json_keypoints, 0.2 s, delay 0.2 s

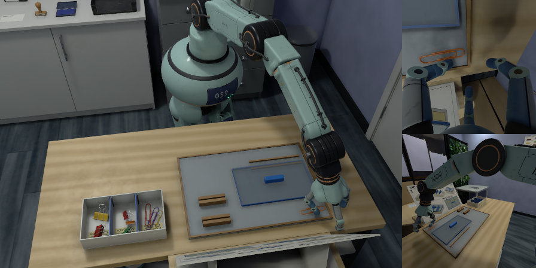R 730 -75 34, 24 16 -96, 79 55 29, 72, tips 0 -42 146, 39 22 146, -39 22 146. Base. Camera 1047 -711 982, -59 37 -72, 54 84 -1
{"arm": {"points": [700.9, -93.9, 148.7, 694.3, -99.6, 20.5, 766.3, -49.6, 47.3], "thumb": [0.0, -41.6, 145.9], "index": [38.9, 22.4, 146.5], "middle": [-39.0, 22.5, 146.5]}, "base": [0.0, 0.0, 0.000]}

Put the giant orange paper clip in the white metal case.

{"arm": {"points": [702.8, -87.3, 165.4, 695.6, -92.9, 40.9, 749.1, -52.2, 54.9], "thumb": [0.0, -31.3, 132.8], "index": [26.7, 15.8, 132.7], "middle": [-26.9, 15.8, 132.7]}}
